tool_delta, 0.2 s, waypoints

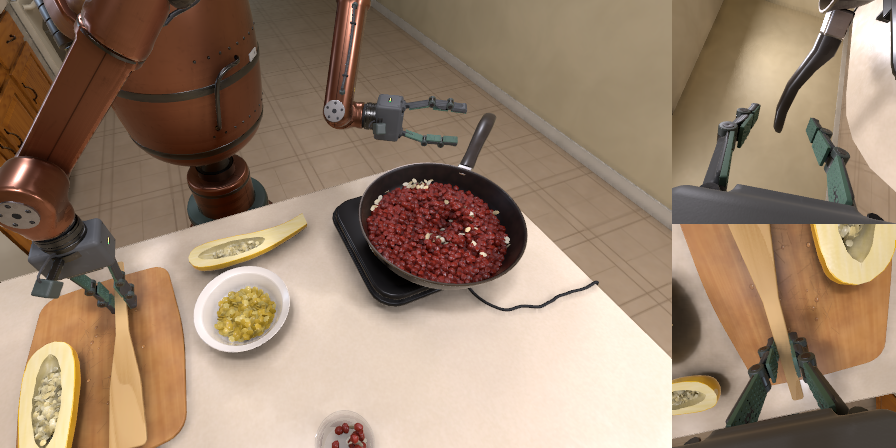R -410 590 332, 0 100 -2, -93 0 -37, 18. L 268 478 723, 98 0 -21, 1 100 1, 76. Camera 1548, -1 75 66, 100 1 0

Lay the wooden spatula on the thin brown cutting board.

R496500513500496499482 L500500500500500500500
